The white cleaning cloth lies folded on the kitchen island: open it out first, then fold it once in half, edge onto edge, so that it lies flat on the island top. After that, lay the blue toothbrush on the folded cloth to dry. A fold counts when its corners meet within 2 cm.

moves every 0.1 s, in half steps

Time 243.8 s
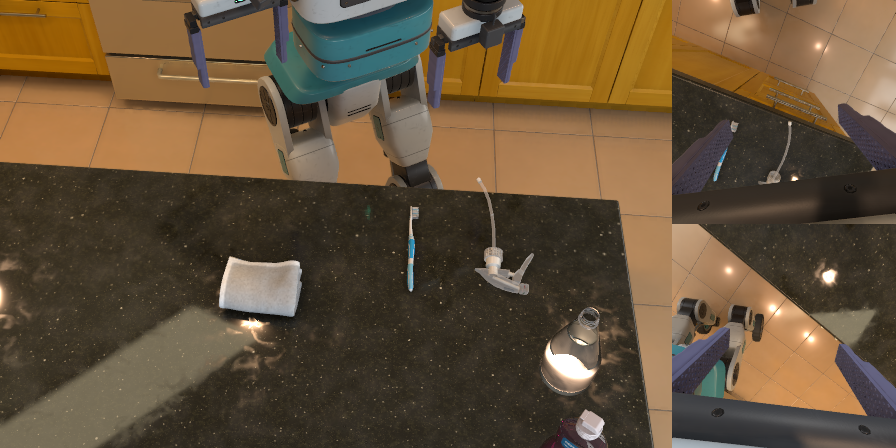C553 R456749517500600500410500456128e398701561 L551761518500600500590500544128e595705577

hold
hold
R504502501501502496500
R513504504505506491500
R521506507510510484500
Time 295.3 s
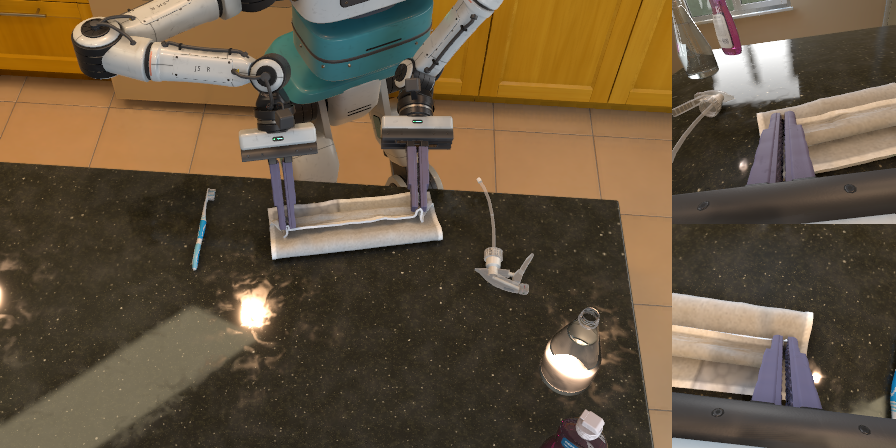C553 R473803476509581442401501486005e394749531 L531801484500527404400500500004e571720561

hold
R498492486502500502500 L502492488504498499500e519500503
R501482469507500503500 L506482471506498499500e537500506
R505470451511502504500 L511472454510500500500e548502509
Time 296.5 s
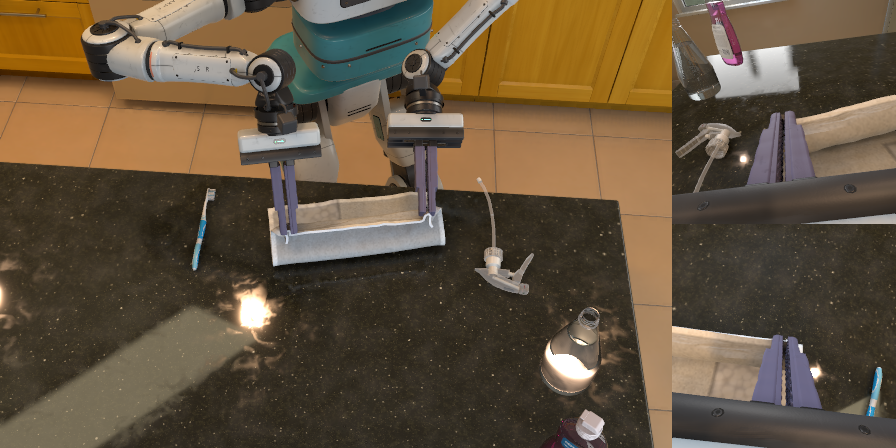C553 R475789464508584446401500486005e400744524 L533788472500533406400500500004e583717565

R489544546490502500500 L495540545488498500500e493532483
R491550532494502499500 L497548533492500499500e475522484
R491548524496500501500 L498548525496500499500e446496488
R492542515 L500540516e438490491
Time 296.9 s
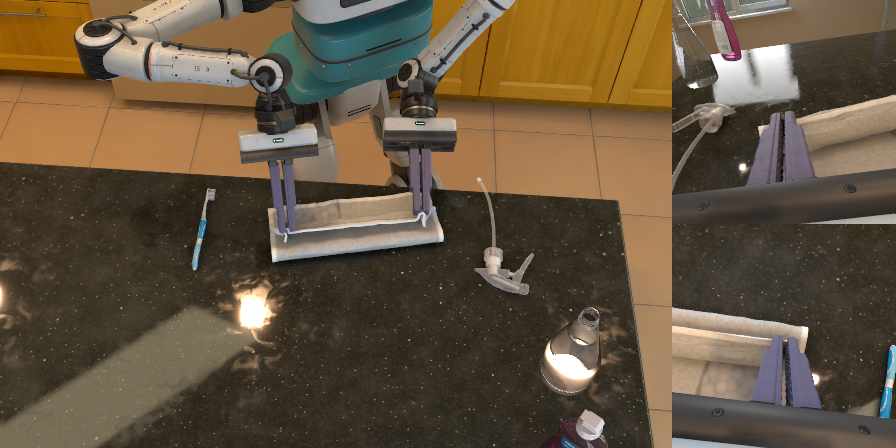C553 R473799471508581442401500486005e395747529 L531798479499527404400500501004e577721561

R495534509 L502532510e450496493
R496520503 L503520506e473500496
R496508501 L502506502500498500500
hold
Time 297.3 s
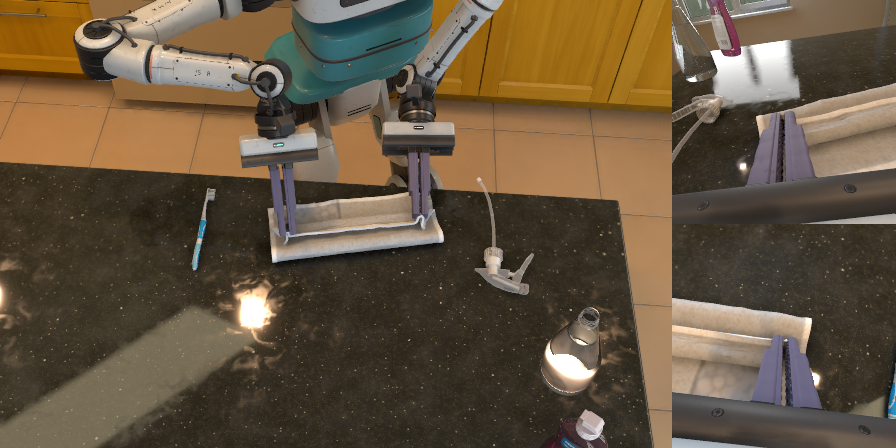C553 R473802472508581442401500486005e395748529 L531801480500527404400500500004e570720561

L502502500
hold
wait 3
R495500505 L501500508
R494500511 L500500514
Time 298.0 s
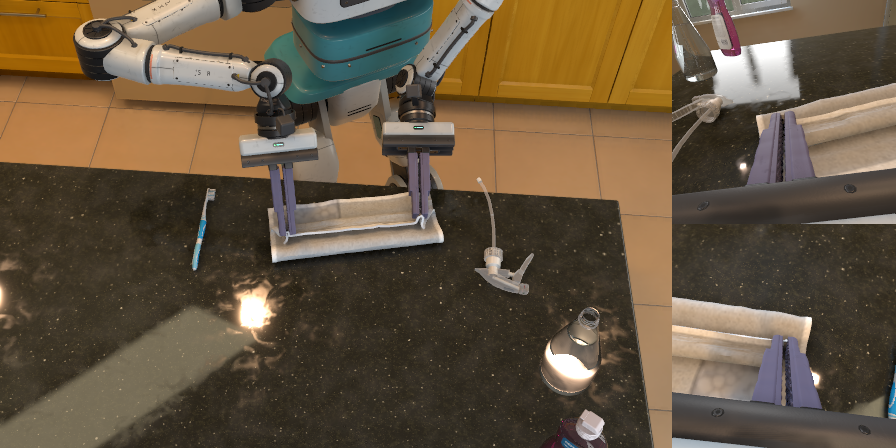C553 R473803472508581442401500486005e395748530 L531801481500527404400500500004e570720561

R494500515 L498500516e510504500
R494502513500502502523 L498500514500498500524e512504500
R493500509 L500498512
R493496505 L502496510
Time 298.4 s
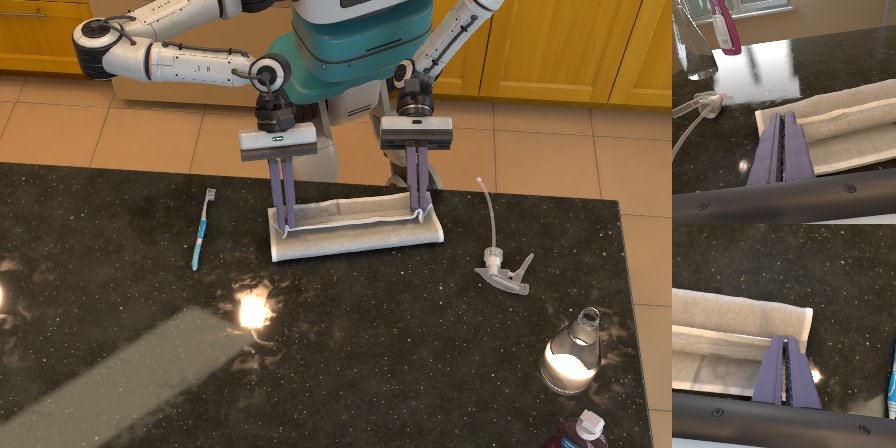C553 R473802475508581442401500486005e394749531 L531801484500527404400500500004e571720561

R493494505 L503494508
R497492509 L500492510502500500500e519496503
R496480513 L498480514e529496506
R494470515 L500470516502500500500e538492510
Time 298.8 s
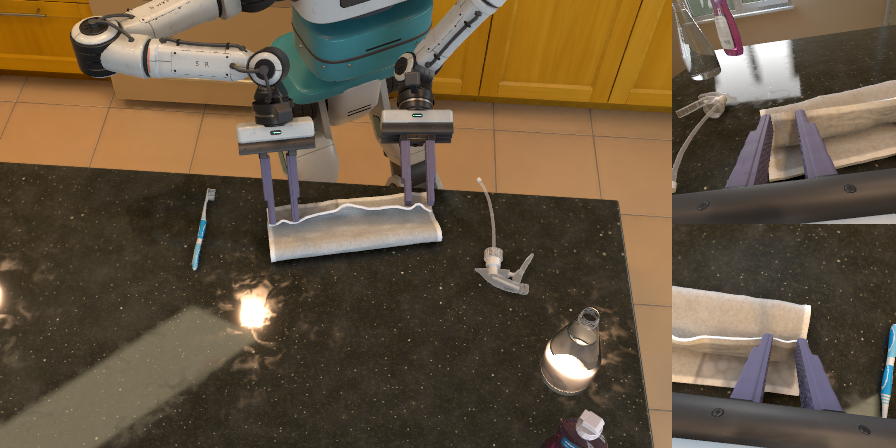C553 R472801477508581442401499486028e393748532 L531799486500528404400500500028e575719562

R495470517504500499500 L501470518510500500500e543482518
R495474519506500501500 L499474520520500501500e534464527
R497482519509500503500 L497484519526500500500
R499492518510500502500 L495494517530500499500
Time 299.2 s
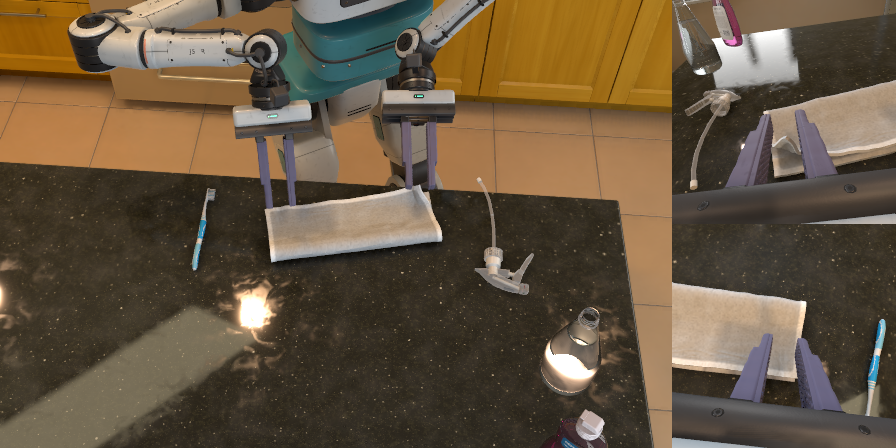C553 R470794481507583445401499486028e392747532 L531793490501538407400500499028e582713567

R498498514510500500500 L496498515535500501500
R498498514510500500500 L496498517535500501500e501456532
R498496514509500503500 L496498517531500501500e494460529
R500498512509500503500 L496500513527500502500e493468521
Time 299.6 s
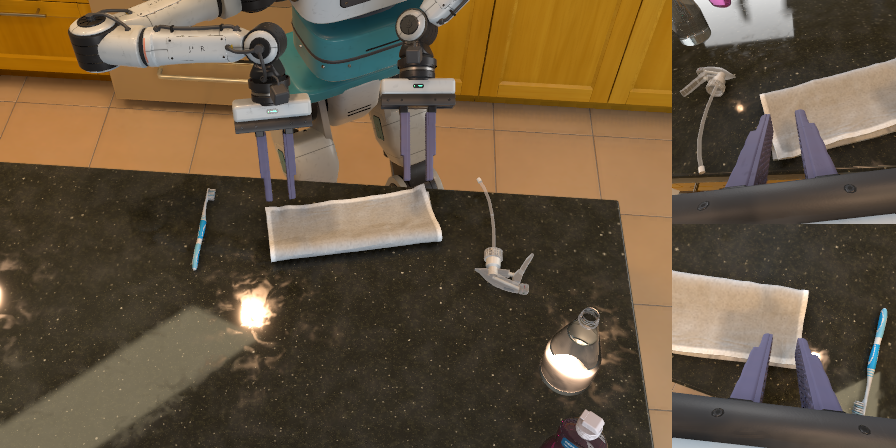C553 R470793485506587452401499486028e393746531 L531793494501561421400500499028e582703573

R501500506 L497500507516500502500e496482513
R500500502
hold
hold
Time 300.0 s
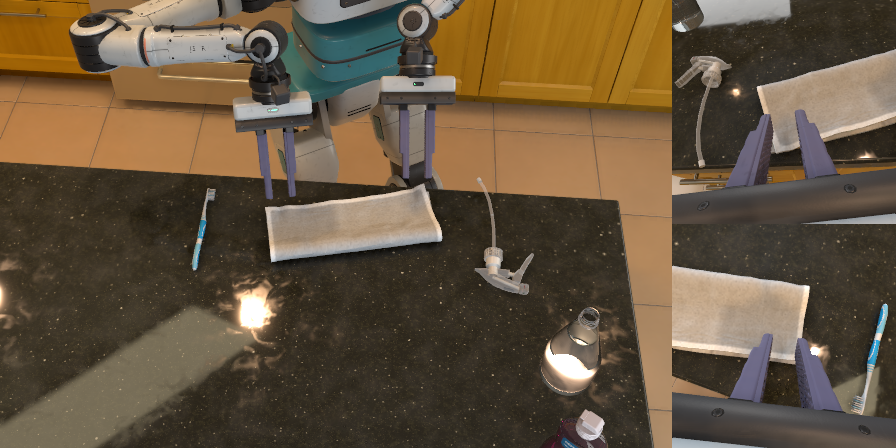C553 R470793486506588454401499486028e393746531 L530793495500567426400500500028e581701575

R498516498502500500500 L500516500512500500500
R498532498 L500534502522500501500
R498544498502500500500 L498546502528500500500
R498546498504500501500 L497550505532500499500
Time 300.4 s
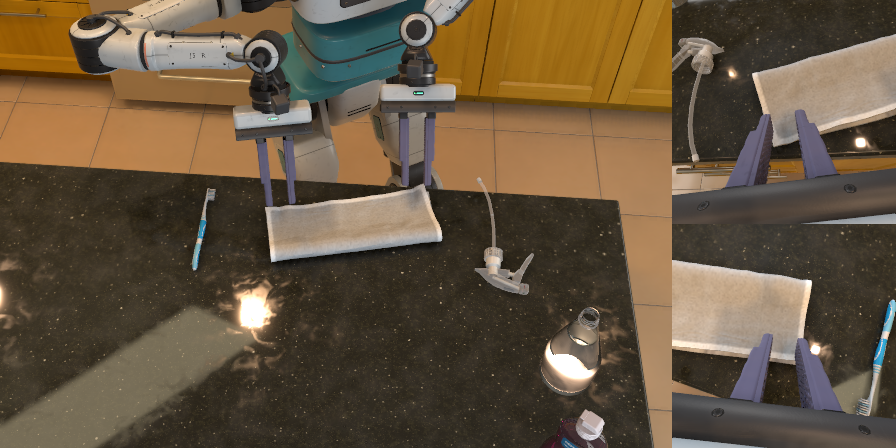C553 R470799485506589455401499486028e393747532 L530799495501577436400500499028e580703573

R498542498 L495544505529500502500e495524479
R500532498502500500500 L496532503522500501500e499522482
R498504500 L503504504514500500500e505510495
R498476500 L505478503
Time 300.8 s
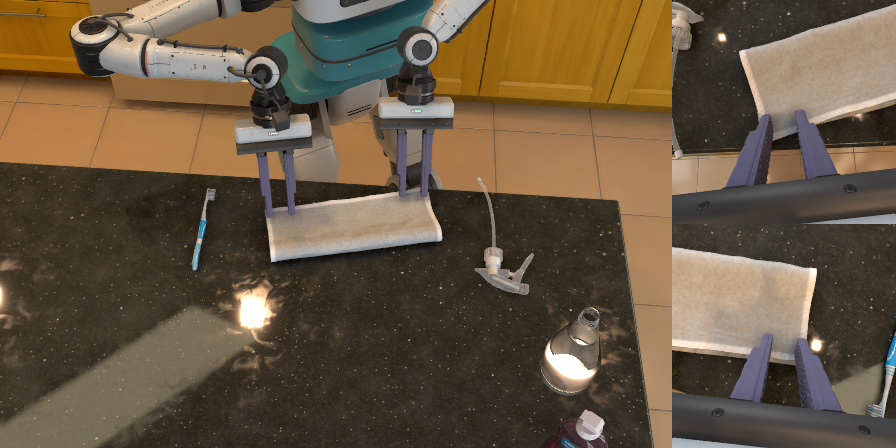C553 R469805485506590457401499486028e393748532 L529805496500587450400500499028e580708569

R498456502 L508456501
R496450503 L508450501
R496456501 L508456501
R498468498 L506468501
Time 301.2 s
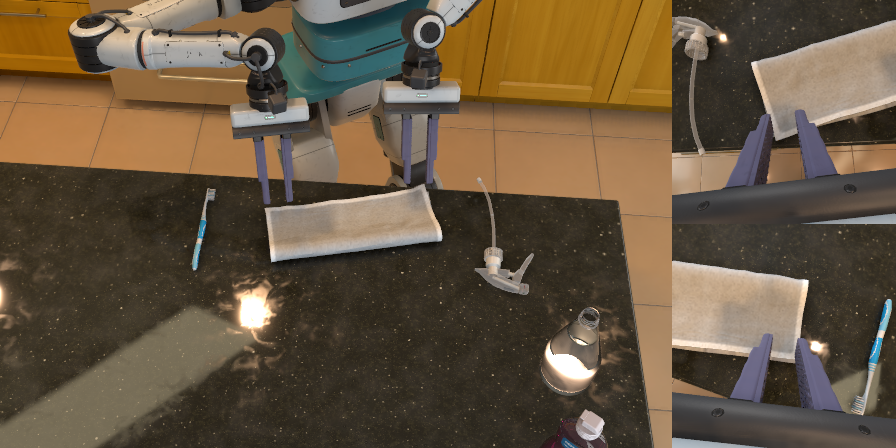C553 R469796486506590457401500486028e393747532 L531795496500587450400500499028e583704573

R500484500 L504484499
hold
L500500500
hold
R496500499502500500500 L500502500502500500500
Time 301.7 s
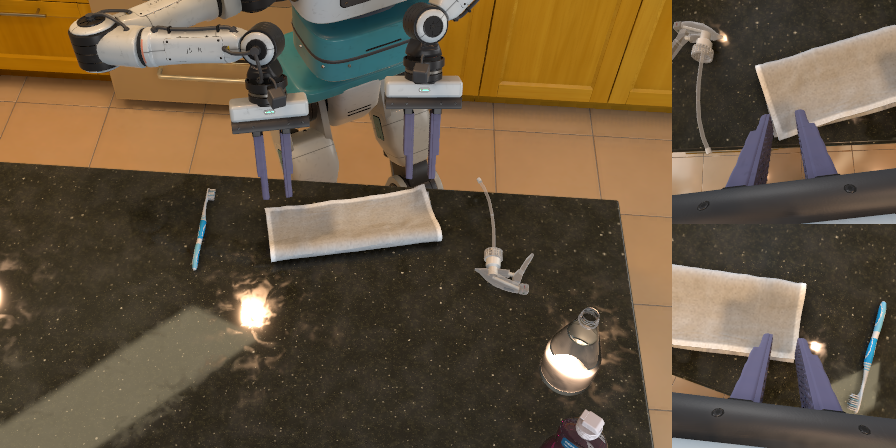C553 R469794486506590457401500486028e393747532 L532793496500587450400500499028e584704574

R483502493508504501500 L498510498512498500500
R463504485514506502504 L496518499523494503500
R444508480520510501500 L498522498531494501500
R429508474526512500506 L498522498533494501500
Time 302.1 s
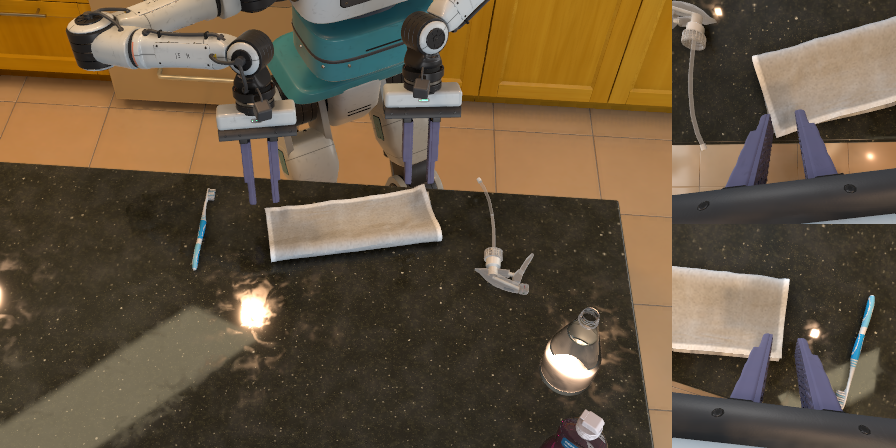C553 R461794483503594466400500491028e391747534 L531796496501593464400500496028e583709569

R421508472531514501500 L496522499533492503500
R419510472531514503503 L496524499533492503503
R421510472529514504500 L496530501529494502500
R427508473527514502500 L496534501522494501500
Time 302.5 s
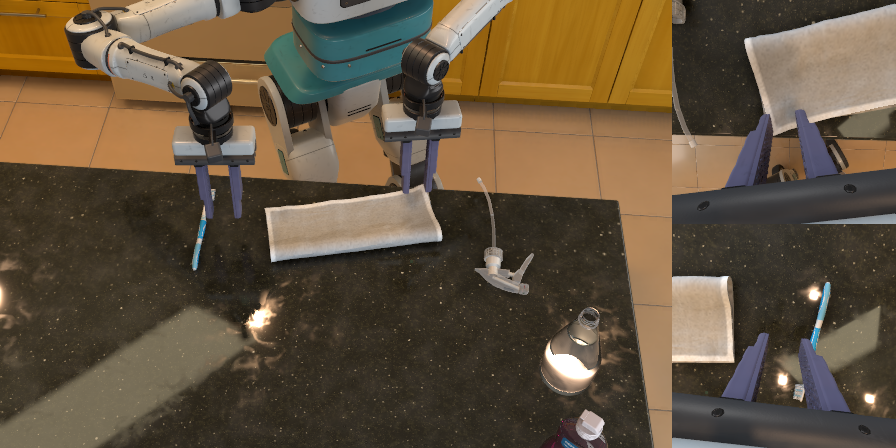C553 R444796477500599488400501501037e391748535 L530802496501599488400500491031e576720561

R442506480520512501500e509492491 L498532498512496500500
R462504488514508502500e509490493 L500528498
R481502493 L502516500
L502506500500500500494
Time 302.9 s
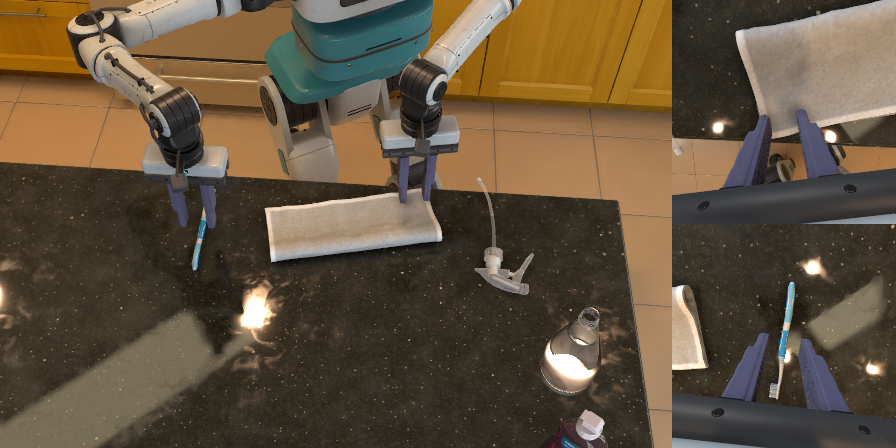C553 R435797474500600500400500507037e392747533 L530807496501600493401500489031e574725559

L498502500500500500500
L496502501
L494502499
L492502499500500500494
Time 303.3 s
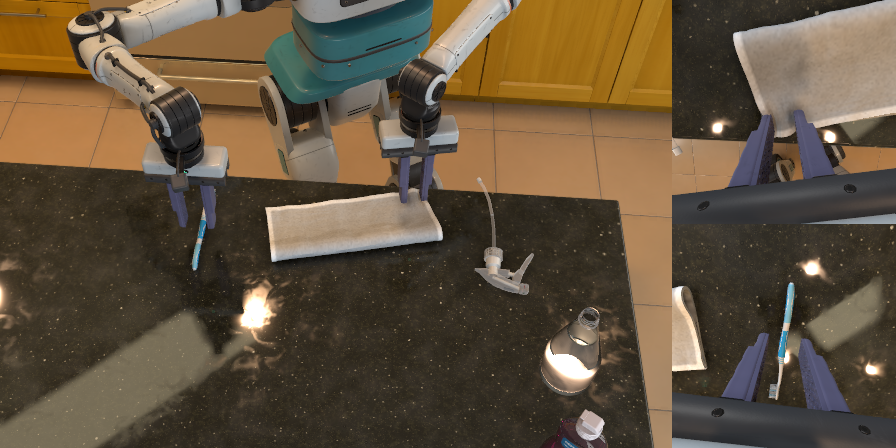C553 R435797474499600500400499507037e392747533 L529807496501600493401500489025e573725559

L492502499
L494502499500500500494
hold
L498502500500500500516
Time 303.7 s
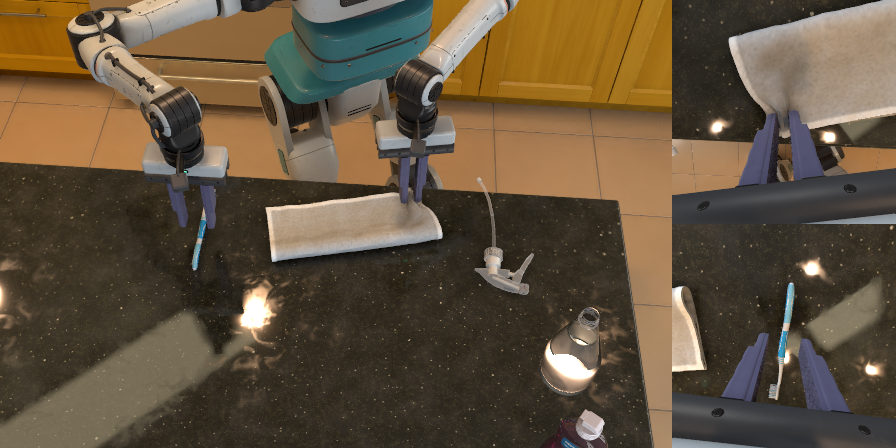C553 R435797474499600500400499507037e392747533 L528808496501600493401500489014e572726559

L502502500
L504502499
L506502501
L508502501
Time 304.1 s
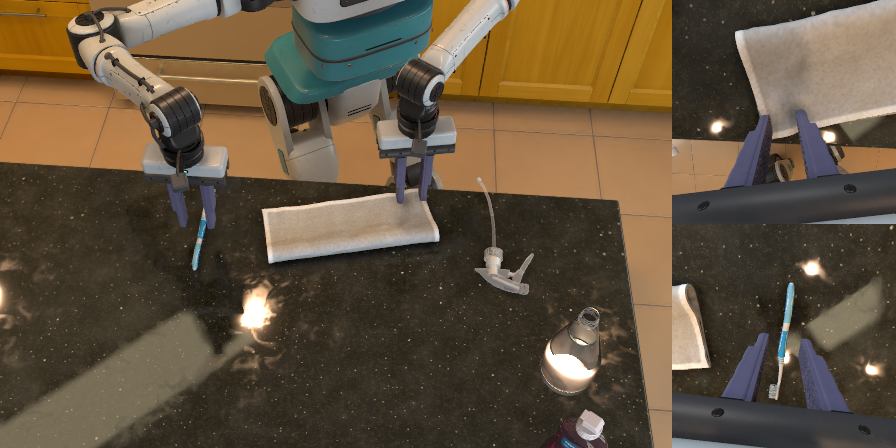C553 R435797474499600500400499507037e392747533 L529808496501600493401500489030e573726559

L510502500
L508502501
hold
L504498499
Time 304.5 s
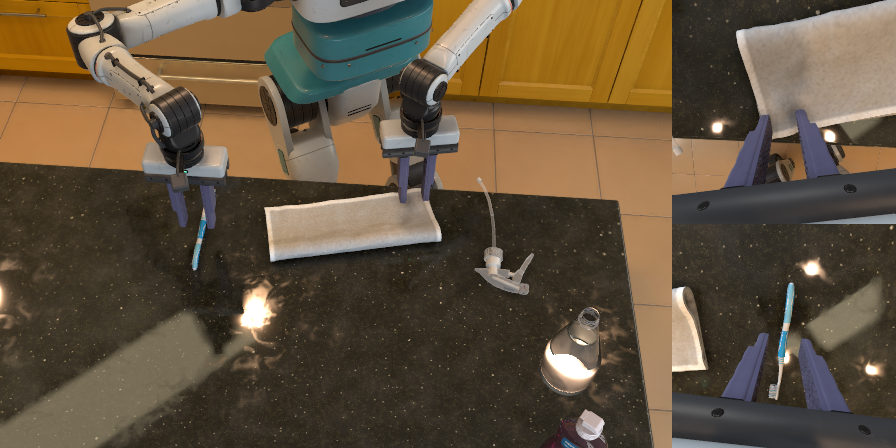C553 R435797474499600500400499507037e392747533 L530808496500600493401500489030e574725559

L504484499
L504464501498502498500
L511446504490502500500
L522438511484504498500
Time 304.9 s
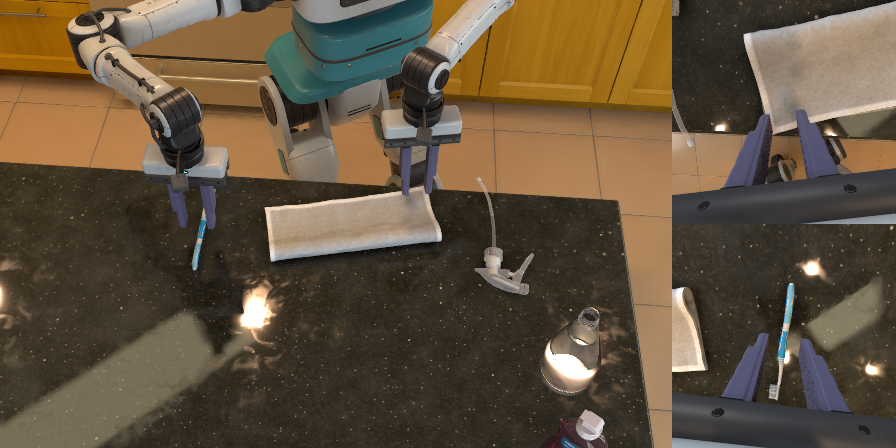C553 R435798474499600500400499507037e392747533 L531801496501600490400500490030e576721561

L524448511482504499500
L520466509486504498500
L511482504492502499500
hold
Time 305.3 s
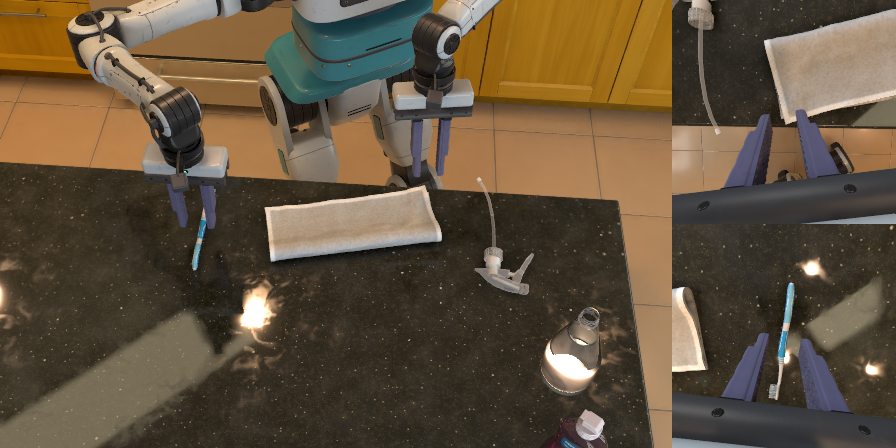C553 R435797474499600500400499507037e392747533 L535792498501598479400500493030e584712567

hold
hold
hold
R498514500
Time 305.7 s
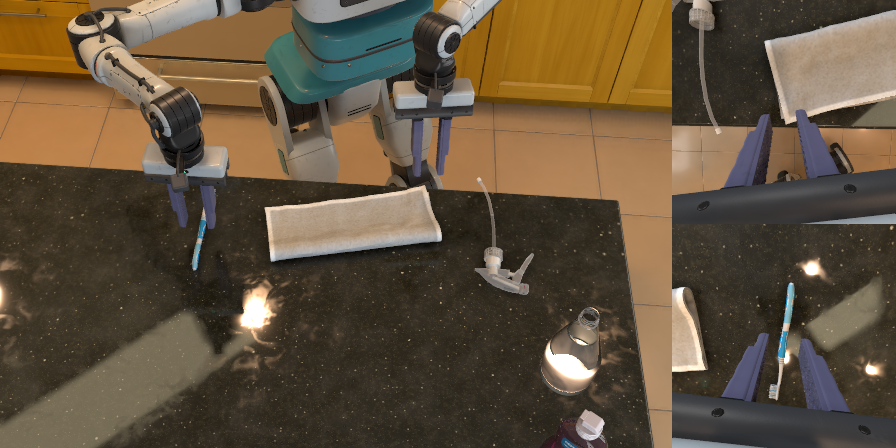C553 R435797474499600500400499507037e392747533 L535792498501598479400500493030e584712567

R498528500
R500536498
R500540498
R500536500
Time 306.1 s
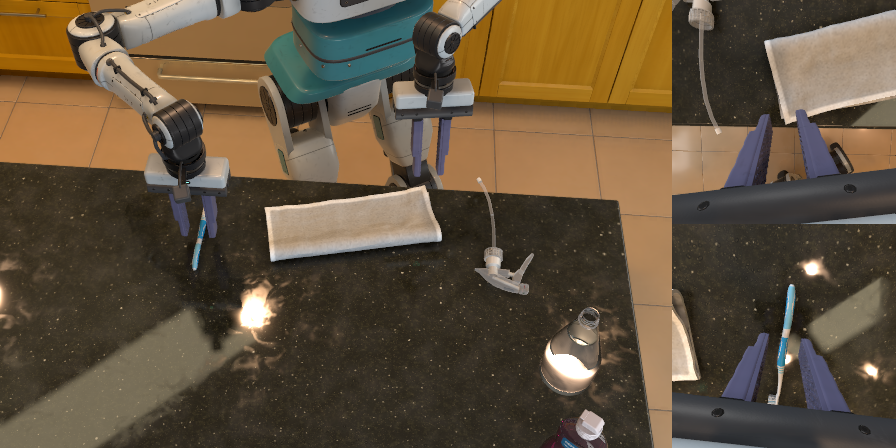C553 R434805473499600500400499507037e391748534 L535792498501598479400500493030e583712567

R500528500
R500516500
hold
hold
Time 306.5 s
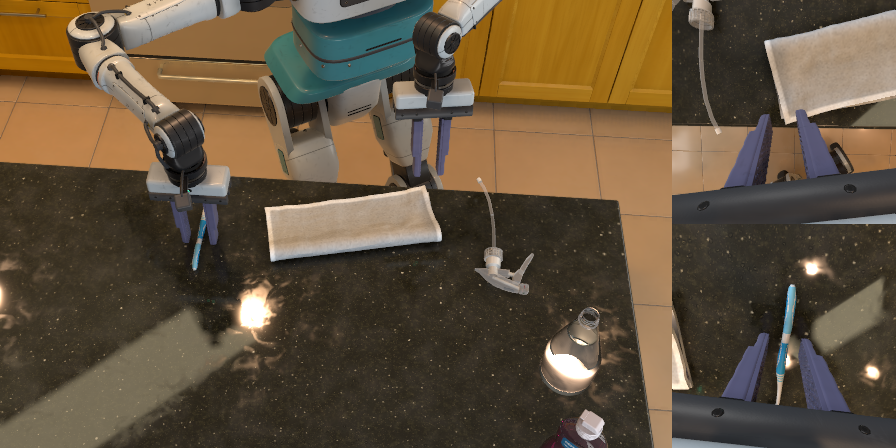C553 R434809474499600500400499507037e391748534 L535792498501598479400500493030e583712567

R500498500500500500493
hold
hold
hold
hold
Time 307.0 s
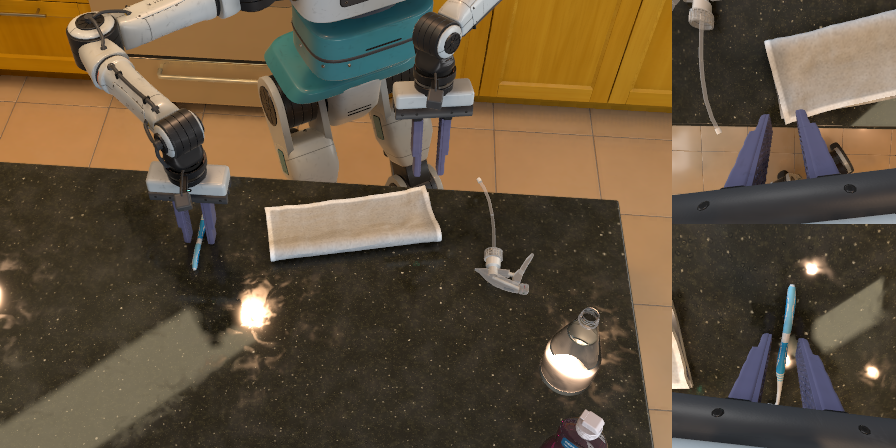C553 R434809474499600500400499507030e391748534 L535792498501598479400500493030e583712567

R500500500500500500493
hold
R500500500500500500493
hold
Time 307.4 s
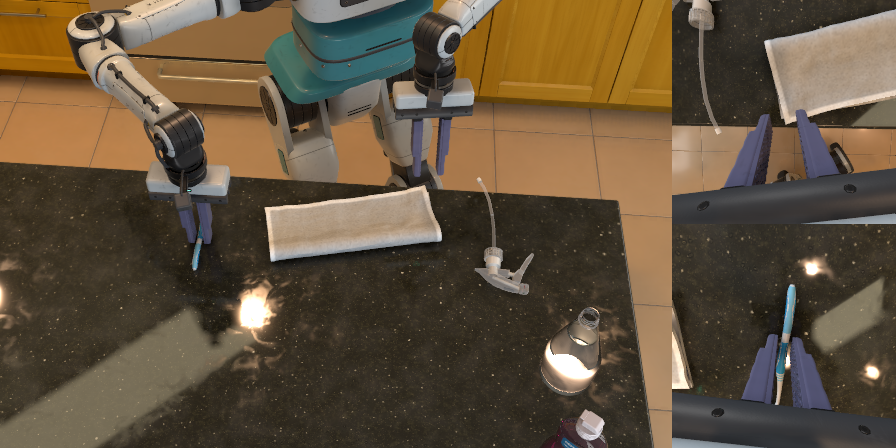C553 R434809474499600500400499507016e391748534 L535792498501598479400500493030e583712567

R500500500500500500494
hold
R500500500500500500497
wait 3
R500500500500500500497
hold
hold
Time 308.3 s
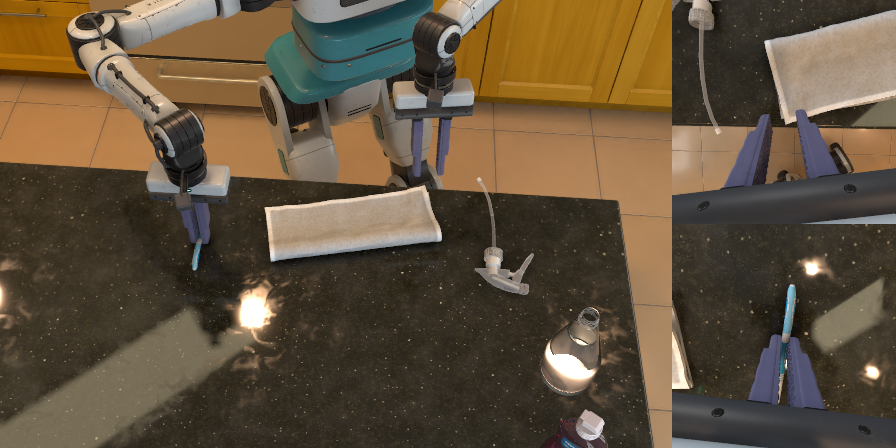C553 R434809474499600500400499507009e391748534 L535792498501598479400500493030e584712567

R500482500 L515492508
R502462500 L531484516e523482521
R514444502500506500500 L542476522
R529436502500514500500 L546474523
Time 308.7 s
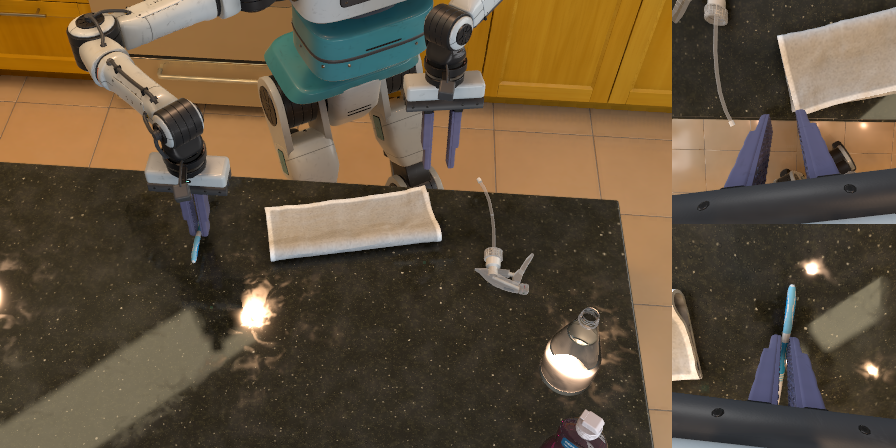C553 R436801474500600500400500509009e392748533 L541789501501598479400500492030e588709571

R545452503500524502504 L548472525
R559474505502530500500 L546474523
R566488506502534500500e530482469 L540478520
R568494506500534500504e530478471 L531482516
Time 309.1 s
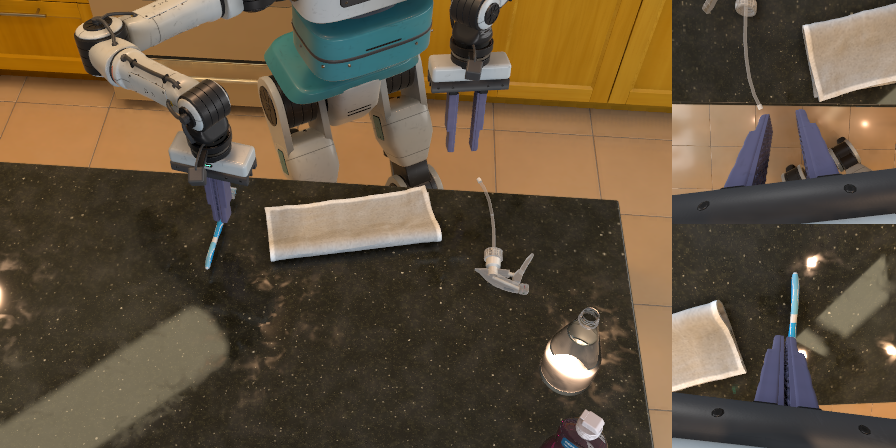C553 R447794474499600501405499530003e397744527 L551783506501598479400500493030e597706578

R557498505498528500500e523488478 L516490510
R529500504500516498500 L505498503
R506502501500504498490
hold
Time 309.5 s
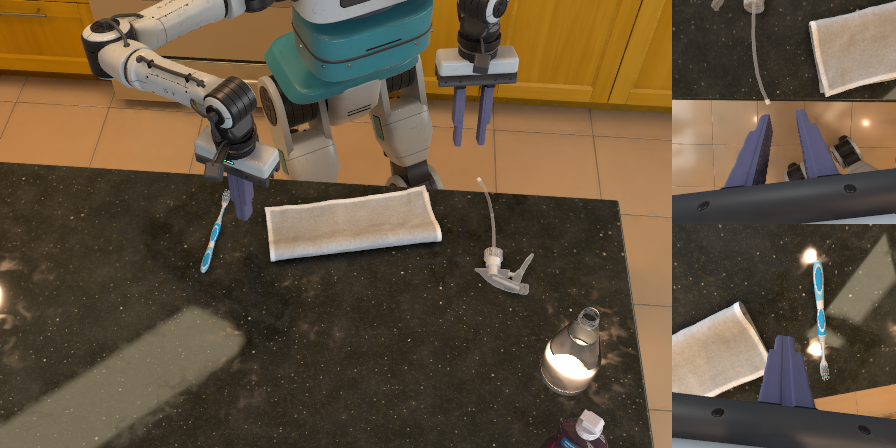C553 R455794475499600500409499543000e401743523 L553782507501598479400500493030e598706579

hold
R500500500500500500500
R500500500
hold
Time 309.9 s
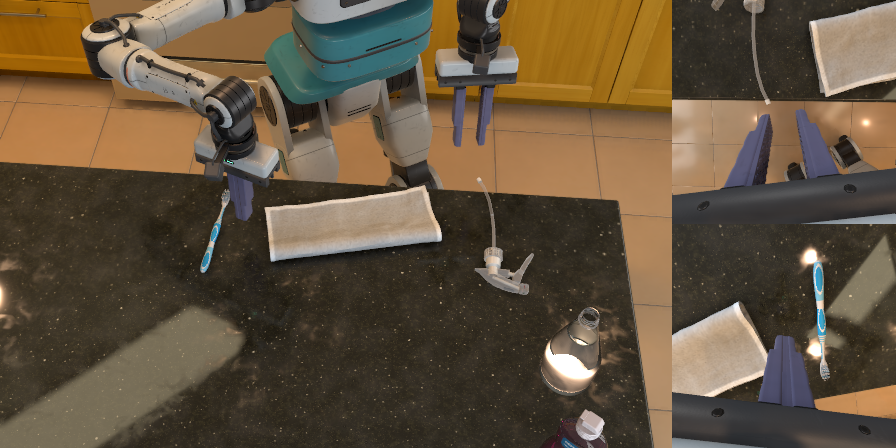C553 R455794475499600500409499542000e401743524 L553782507501598479400500493030e598706579

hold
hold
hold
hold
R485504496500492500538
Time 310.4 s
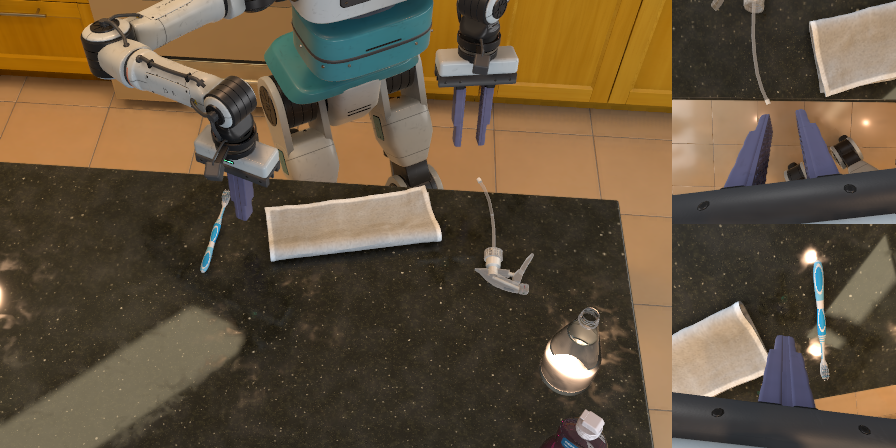C553 R455794475499600500409499542000e401743524 L553782507501598479400500493030e598706579

R471510492500484500500
R456514491500478500500
R448518488500474498500
R450528489500476498500
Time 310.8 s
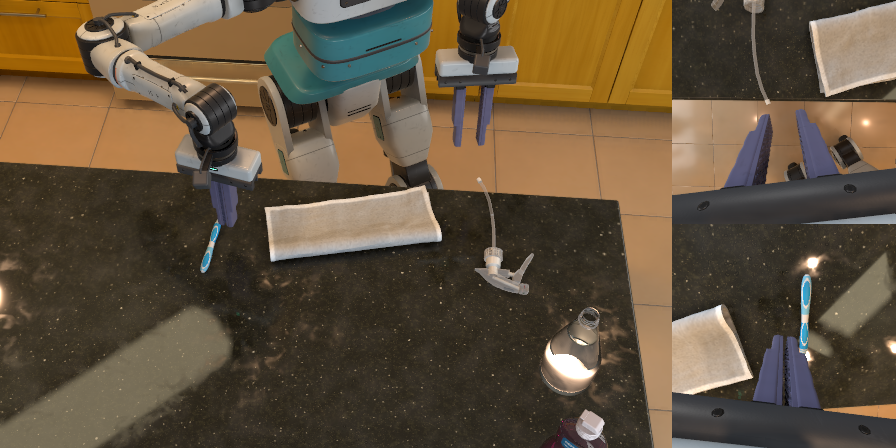C553 R446796473500600500404500527015e397745527 L553782507501598479400500493030e598706579

R458536492500480500500
R477540495500488500500
R491540497
R498536500
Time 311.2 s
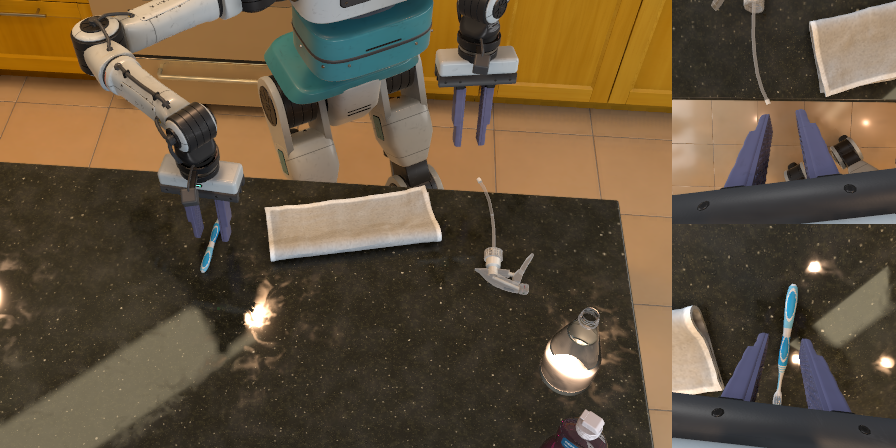C553 R440805472500600500402500518038e394747530 L553782507501598479400500493030e598706579

R500530500
R500516500
hold
hold
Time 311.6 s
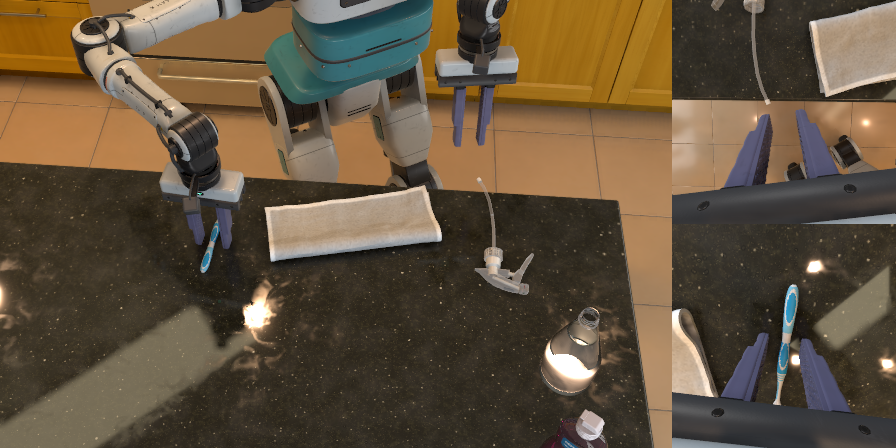C553 R440809472500600500402500518038e394748531 L553782507501598479400500493030e598706579

R502500500500500500492
hold
R500500500
hold
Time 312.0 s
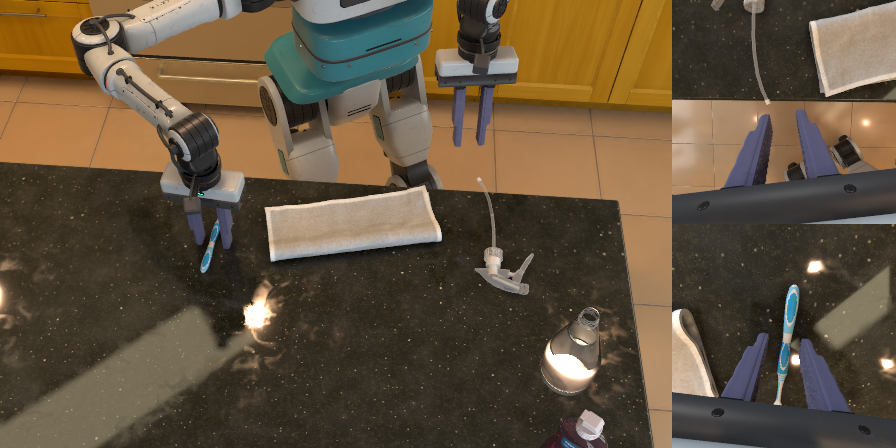C553 R440809472500600500402500518033e394748531 L553782507501598479400500493030e598706579

hold
R500500500500500500492
hold
R500500500500500500492
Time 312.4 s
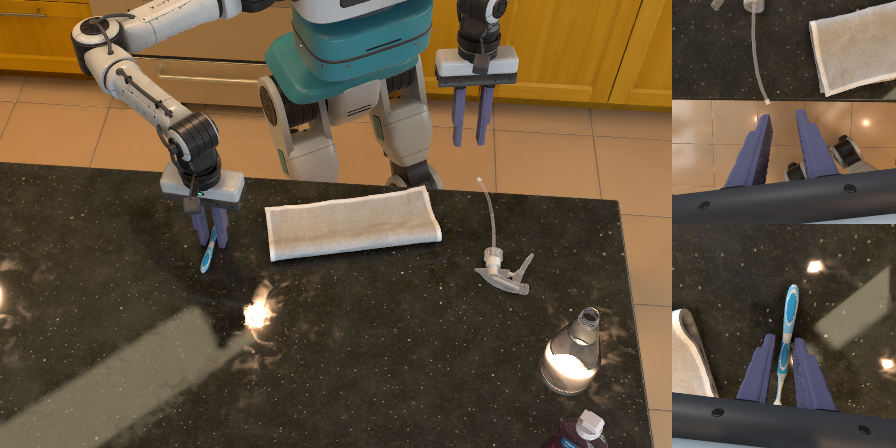C553 R440809472500600500402500518014e394748531 L553782507501598479400500493030e598706579

hold
R500500500500500500494
hold
R500500500500500500496
hold
R500500500500500500496
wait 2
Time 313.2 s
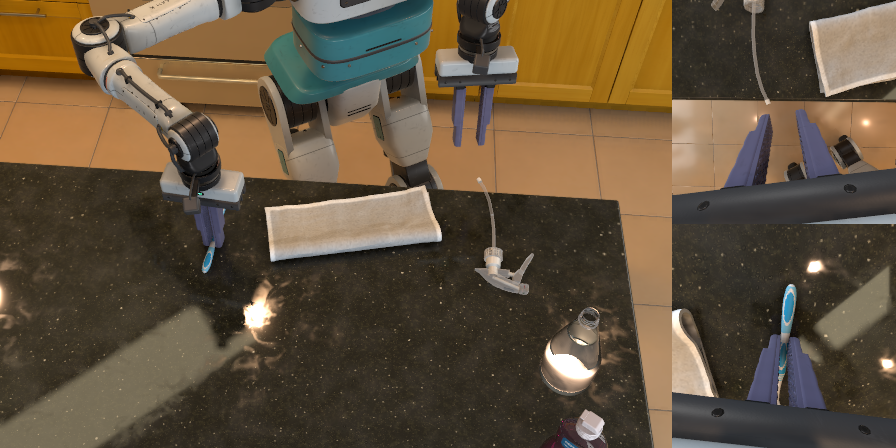C553 R440809472500600500402500518010e394748531 L553782507501598479400500493030e598706579

R500480500
R502460500
R514442502500506500500
R529436504500514502500
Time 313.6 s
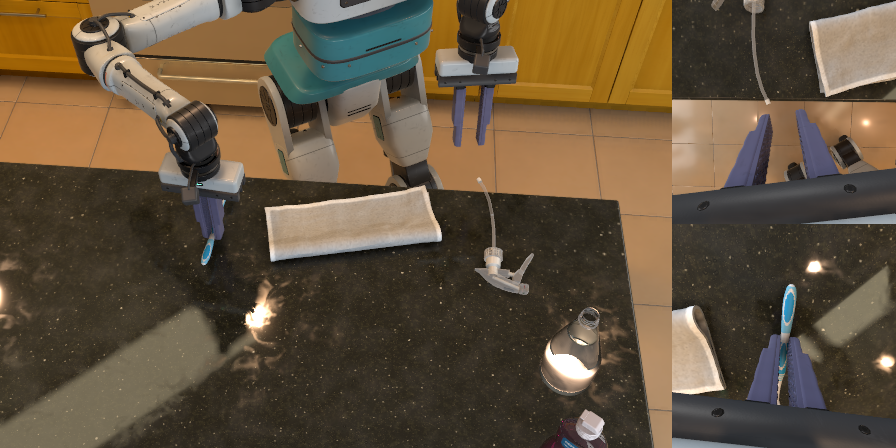C553 R442801472500600500402500520010e394747530 L553782507501598479400500493030e598706579

R547450505500524502500
R562472509500532500500e530478471
R568488510500534500500
R570494510500534498500
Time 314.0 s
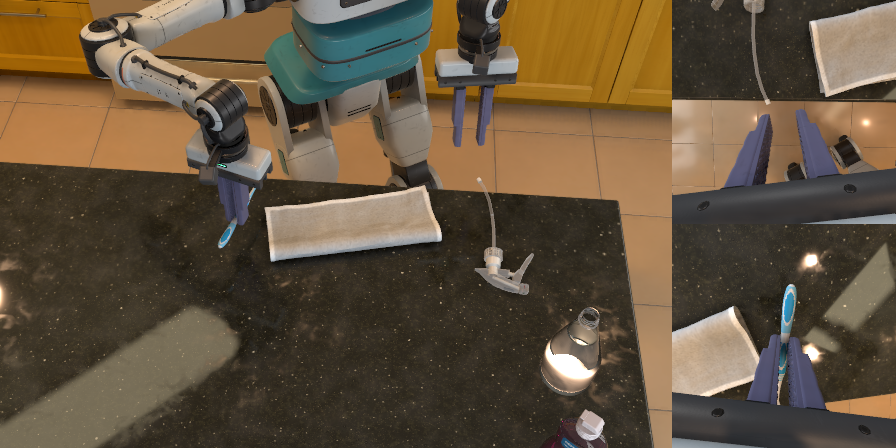C553 R454794474499600500409499541010e401743524 L553782507501598479400500493030e598706579

R568498508500536498500
R568498508500536498500
R570498510500536500500
R570500510500536500500
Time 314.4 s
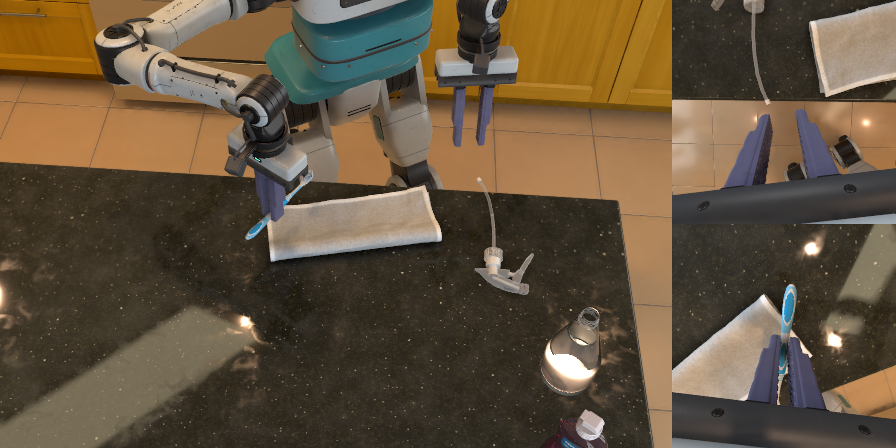C553 R469793476499600500423500564010e409740517 L553782507501598479400500493030e598706579

R568502508500536498500
R568504508500534498500
R568506510500534498500e545486477
R568508510500536498500
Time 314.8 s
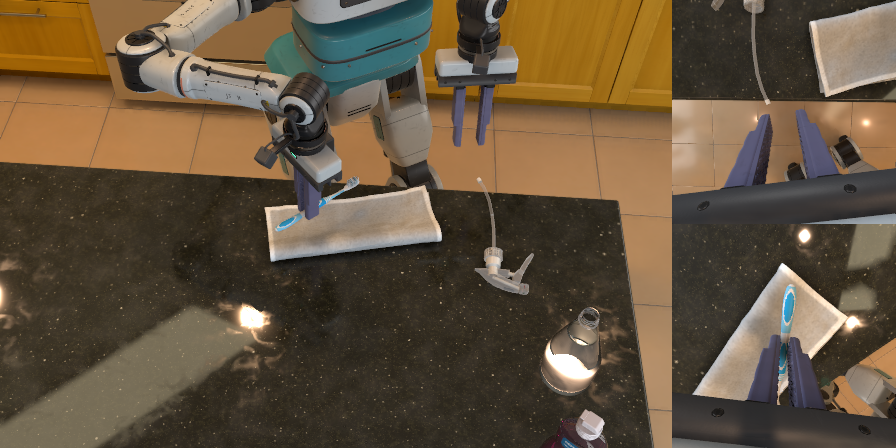C553 R484794477499600500443500582010e419738511 L553782507501598479400500493030e598706579

R566514508500534498500
R558526507500530500500
R537536504500520500500
R518542501500510498500
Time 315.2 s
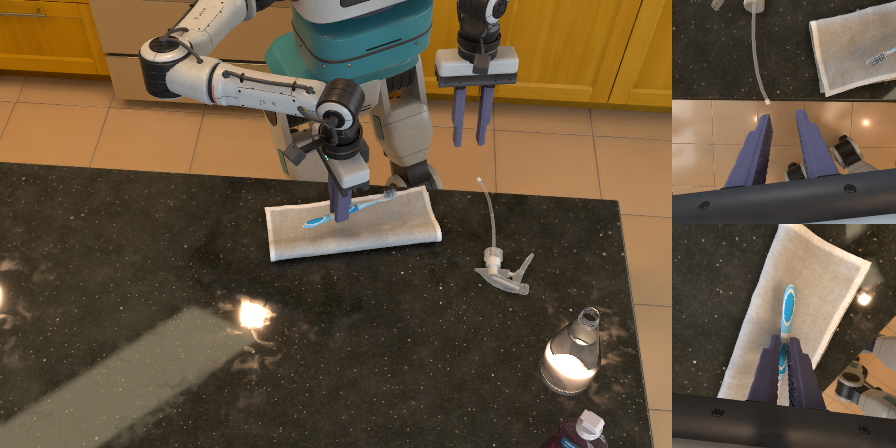C553 R496799479499600500462500592010e428739507 L553782507501598479400500493030e598706579

R506540501
R500534500
R498518500
R500506500
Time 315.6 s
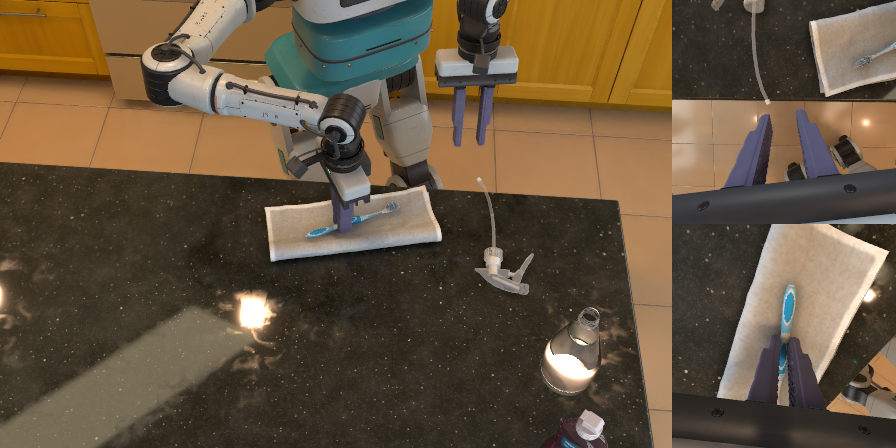C553 R497806479500600500463500593010e427742507 L553782507501598479400500493030e598706579

hold
hold
R500498500500500502520
hold
R500500500500500500500
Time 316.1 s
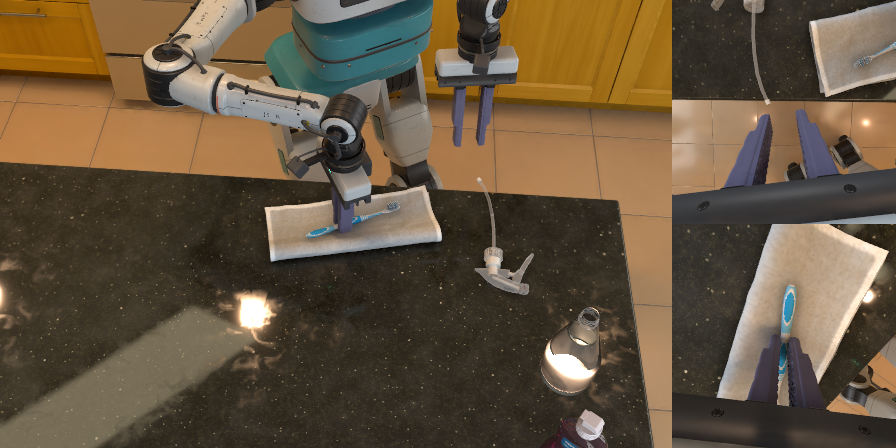C553 R497806479499600500463500593014e428741506 L553782507501598479400500493030e598706579

hold
R500498500
R500484500
R500468500500500500507
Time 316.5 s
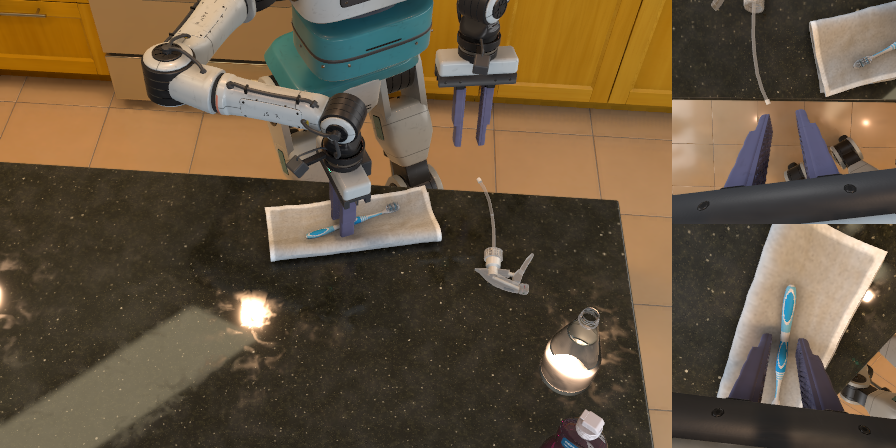C553 R497805479500600500463500593030e428741507 L553782507501598479400500493030e598706579

R495448505e499476504
R487434510500500500506e489468510
R473430520
R460432530500500500505
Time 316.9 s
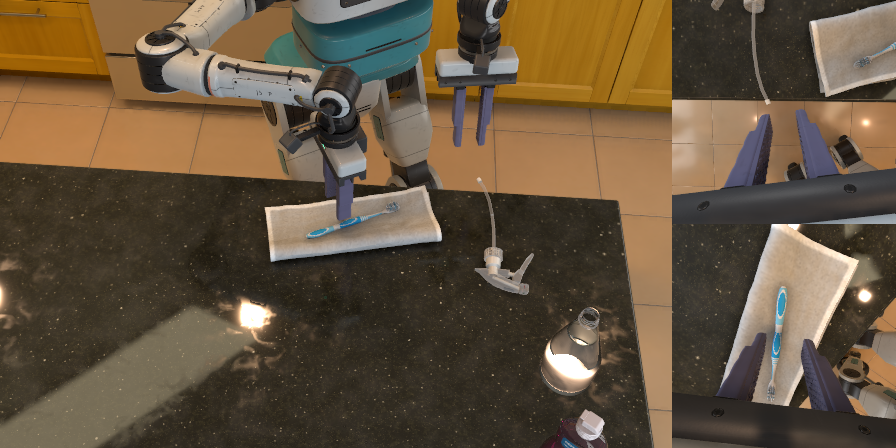C553 R494792481500600500463500593043e425735509 L553782507501598479400500493030e598706579

R456440531
R460450528
R471464521
R482476515
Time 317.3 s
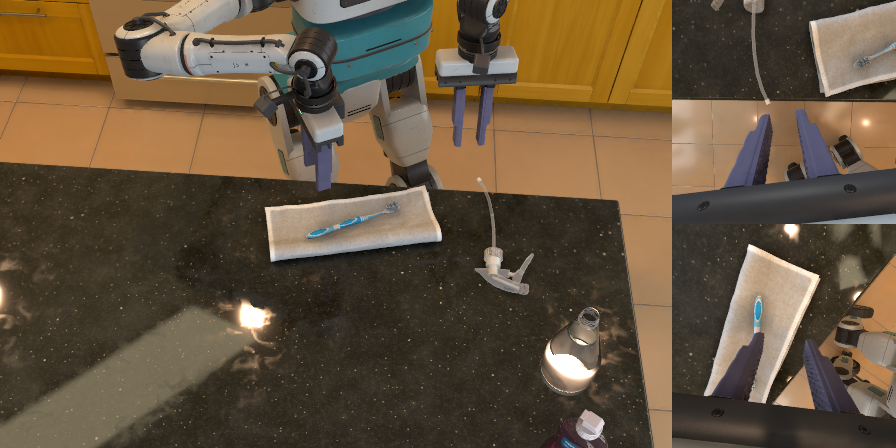C553 R486781487500600499463501593048e418733513 L553782507501598479400500493030e598706579

R489488508
R496496503502500502503
hold
R502502500500500500500
